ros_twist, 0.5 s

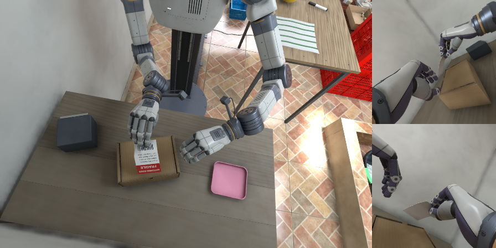R 617 -33 988, 87 1 -50, 50 1 87, 0, tips 15 40 124, 21 52 126, 4 52 125, -13 50 121, -28 49 109. L 607 101 954, 36 -50 -79, -44 65 -62, 20, tips 15 -30 125, 21 -64 126, 4 -64 125, -13 -65 122, -27 -67 109. Base. Camera 819 74 1583, -44 1 -90, -16 98 9

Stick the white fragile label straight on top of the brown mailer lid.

right_twist: {linear: {x: -0.002, y: -0.004, z: -0.034}, angular: {x: 0.00, y: 0.00, z: 0.05}}
right_gripper: {position: 0.000}
right_thumb: {thumb_x: 0.000, thumb_y: 0.000, thumb_z: 0.000}
right_index: {index_x: 0.000, index_y: 0.000, index_z: 0.000}
right_middle: {middle_x: 0.000, middle_y: 0.000, middle_z: 0.000}
right_ring: {ring_x: 0.000, ring_y: 0.000, ring_z: 0.000}
right_little: {little_x: 0.000, little_y: 0.000, little_z: 0.000}
left_twist: {linear: {x: 0.000, y: 0.000, z: 0.000}, angular: {x: 0.00, y: 0.00, z: 0.00}}
left_gripper: {position: 0.019}
left_thumb: {thumb_x: 0.000, thumb_y: 0.000, thumb_z: 0.000}
left_index: {index_x: 0.000, index_y: 0.000, index_z: 0.000}
left_middle: {middle_x: 0.000, middle_y: 0.000, middle_z: 0.000}
left_ring: {ring_x: 0.000, ring_y: 0.000, ring_z: 0.000}
left_little: {little_x: 0.000, little_y: 0.000, little_z: 0.000}
cmd_vel: {linear: {x: 0.000, y: 0.000}, angular: {z: 0.000}}
